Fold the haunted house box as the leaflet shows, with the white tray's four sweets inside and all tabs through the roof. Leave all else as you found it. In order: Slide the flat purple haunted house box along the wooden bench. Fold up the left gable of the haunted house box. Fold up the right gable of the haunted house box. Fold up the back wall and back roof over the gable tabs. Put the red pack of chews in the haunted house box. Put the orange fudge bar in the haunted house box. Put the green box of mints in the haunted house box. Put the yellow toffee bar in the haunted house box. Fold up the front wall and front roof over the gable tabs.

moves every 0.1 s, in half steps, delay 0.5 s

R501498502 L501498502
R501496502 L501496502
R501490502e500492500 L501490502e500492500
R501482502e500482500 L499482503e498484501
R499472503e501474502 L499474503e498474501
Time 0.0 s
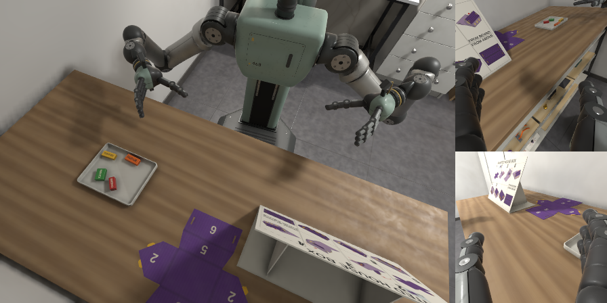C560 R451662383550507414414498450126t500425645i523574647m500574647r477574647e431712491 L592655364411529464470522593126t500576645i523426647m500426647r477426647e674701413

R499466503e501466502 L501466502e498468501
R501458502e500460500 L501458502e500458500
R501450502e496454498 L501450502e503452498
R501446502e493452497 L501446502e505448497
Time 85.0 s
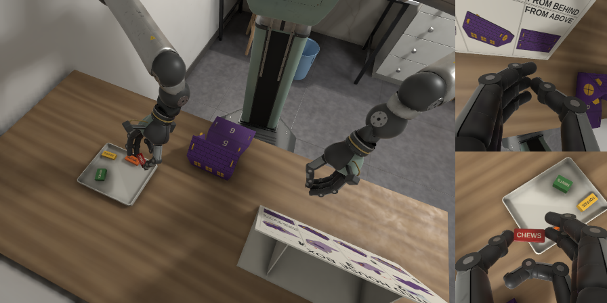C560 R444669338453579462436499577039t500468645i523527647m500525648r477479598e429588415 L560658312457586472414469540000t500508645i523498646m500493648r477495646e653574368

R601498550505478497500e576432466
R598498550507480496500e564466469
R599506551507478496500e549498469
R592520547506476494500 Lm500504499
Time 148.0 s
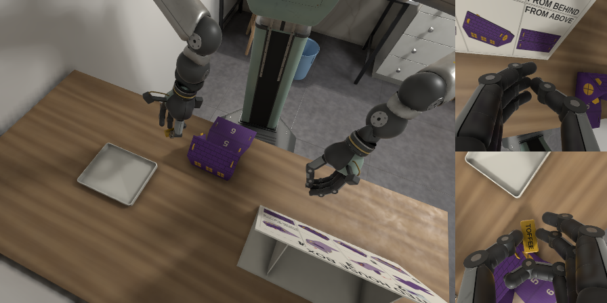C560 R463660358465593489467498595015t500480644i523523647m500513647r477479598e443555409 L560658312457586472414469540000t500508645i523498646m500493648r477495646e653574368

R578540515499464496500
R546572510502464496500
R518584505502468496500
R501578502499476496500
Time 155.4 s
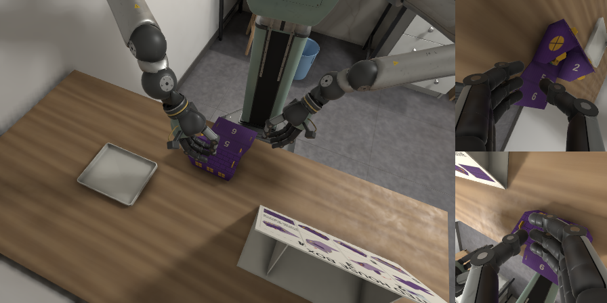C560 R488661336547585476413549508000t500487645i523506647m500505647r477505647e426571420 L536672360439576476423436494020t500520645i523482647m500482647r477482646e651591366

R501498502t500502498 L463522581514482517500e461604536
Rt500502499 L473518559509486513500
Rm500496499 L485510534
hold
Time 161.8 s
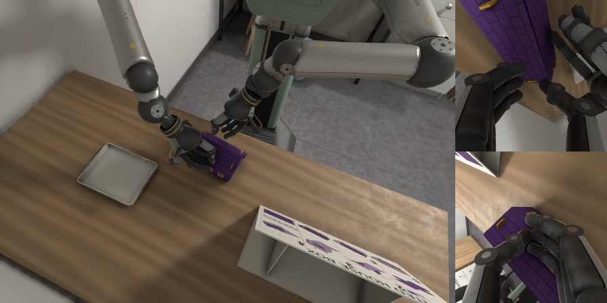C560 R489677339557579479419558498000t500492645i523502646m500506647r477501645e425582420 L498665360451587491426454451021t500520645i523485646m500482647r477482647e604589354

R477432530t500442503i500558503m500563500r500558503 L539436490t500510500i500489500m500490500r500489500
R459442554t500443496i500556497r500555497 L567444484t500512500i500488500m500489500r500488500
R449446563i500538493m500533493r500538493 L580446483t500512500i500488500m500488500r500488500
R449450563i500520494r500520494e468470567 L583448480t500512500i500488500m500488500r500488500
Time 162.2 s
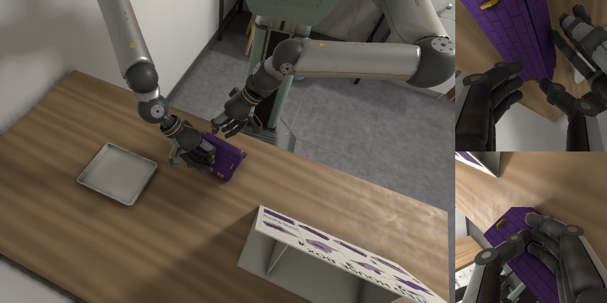C560 R489677339557579479419558498000t500492645i523502646m500506647r477501646e425582420 L498665360451587491426454451021t500521645i523482647m500482647r477482647e604589354

R449450563i500508497 L582450479t500513500i500488500m500488500r500488500
R449450563 L580452480t500513500i500488500m500488500r500488500
R458458555 L568458483t500513500i500488500m500488500r500488500
R469468543r500501500 L553468489t500513500i500488500m500488500r500488500
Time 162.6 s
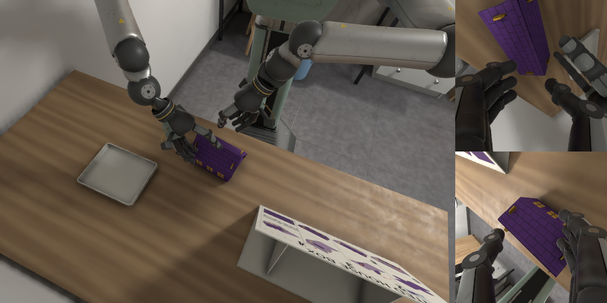C560 R484665345557580479418558498098t500444651i523554652m500560651r477554652e419575429 L506653358451587491426453451040t500530645i523471647m500472647r477471647e613581354

R482482524 L529482493t500513500i500488500m500488500r500489500
R494492509 L509494496t500513500i500489500m500488500r500489500
Lt500513499i500489499m500488499r500489499
L501500502t500512499i500489499m500489499r500488499
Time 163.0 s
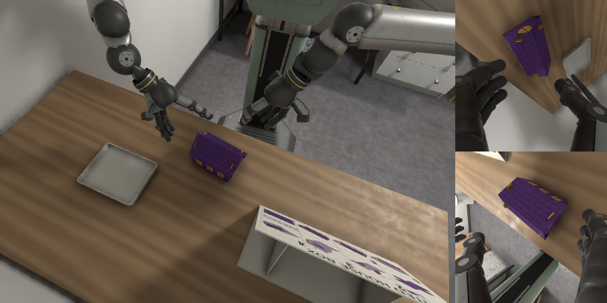C560 R472654359557579479418558499126t500425645i523573647m500573647r477573646e412570446 L524642353451587491426453452068t500543645i523457647m500458647r477457647e632576358

Lt500513500i500489500m500490500r500488500
Lt500510500i500490500m500490500r500490500
hold
Lt500503499r500498500
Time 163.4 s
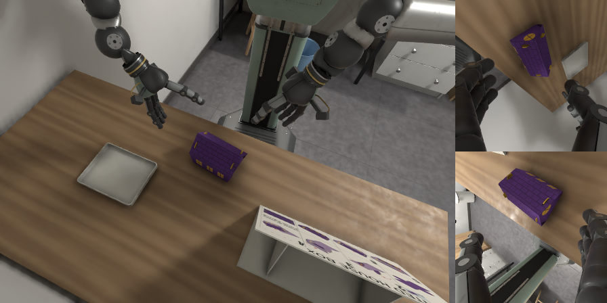C560 R467649365557579479419558499126t500424645i523574647m500574647r477574646e410569453 L531637351451587491426453452097t500558646i523443647m500443647r477443647e639575360

hold
hold
hold
Lt500501500
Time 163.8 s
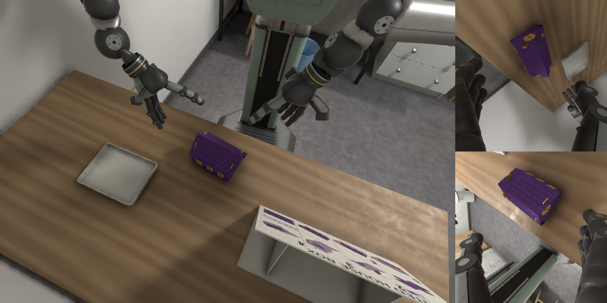C560 R467649365557580479419558499126t500424645i523574647m500574647r477574646e410569453 L531637351451587491426453452125t500572645i523429647m500429647r477428646e639575360

hold
hold
hold
hold
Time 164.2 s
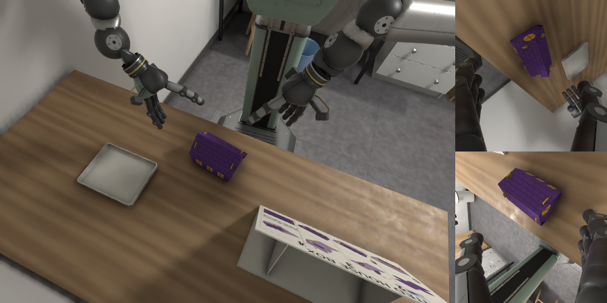C560 R467650365557580479419558499126t500424645i523574647m500574647r477574646e410569453 L531637351451587491426453452126t500574645i523426647m500426646r477426646e639575360

hold
hold
hold
hold
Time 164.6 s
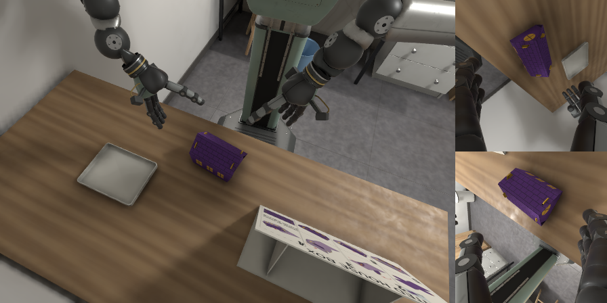C560 R467649365557580479419558499126t500424645i523574647m500574647r477574646e410569453 L531637351451587491426453452126t500576645i523426647m500426646r477426646e639575360

hold
hold
hold
hold
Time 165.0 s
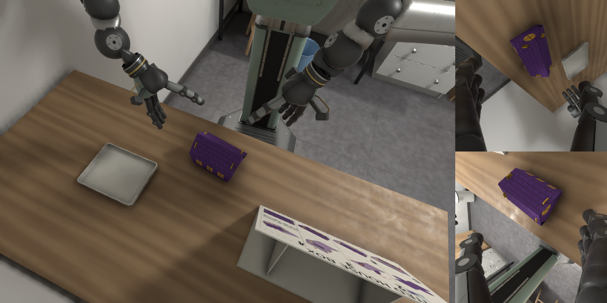C560 R467650365557580479419558499126t500424645i523574647m500574647r477574646e410569453 L531637351451587491426453452126t500576645i523426647m500426646r477426646e639575360

done
